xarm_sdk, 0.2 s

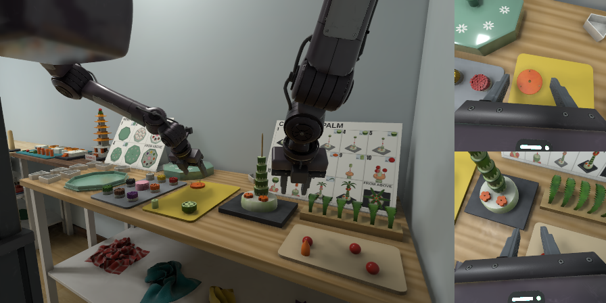R 330 -401 902, 56 13 -82, 23 -97 0, 36. L 541 -2 849, 64 1 -77, 0 -100 0, 73. Base. Camera -249 -471 1095, 91 38 -18, 39 -92 0
right.set_servo_cartesian([330.3, -400.8, 902.4, -179.8, -35.0, 13.1])
right.set_gripper_position(280)
left.set_servo_cartesian([541.2, -2.2, 849.4, -179.8, -39.9, 0.1])
left.set_gripper_position(562)
base.move(0.0, 0.0, 0.0)

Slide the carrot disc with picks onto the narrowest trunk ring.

right.set_servo_cartesian([330.2, -400.7, 902.5, -179.8, -35.0, 13.1])
left.set_servo_cartesian([548.0, -2.7, 841.6, -179.8, -39.9, 0.0])
base.move(0.1, 0.0, 0.0)
